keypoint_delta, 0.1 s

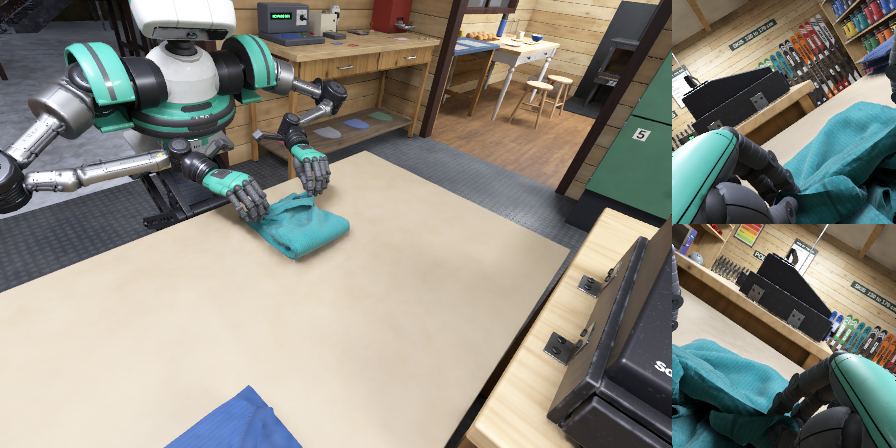R -136 476 646, 56 80 -20, 68 -59 -43, 0, tips 18 47 121, 24 59 126, 3 56 125, -13 52 122, -28 54 109. L -24 478 757, 22 81 -55, -46 58 67, 0, tips 16 -49 121, 22 -60 126, 4 -56 125, -12 -52 122, -28 -53 109. Base. Camera 1331, 6 61 79, 100 -9 0

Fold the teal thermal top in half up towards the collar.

R509492497478515512480519511t498494502i497497499m501502500r500508500l500506500 L505491491483516525488516516t499512503i499502498m500497500r500492500l499492500 B500500500
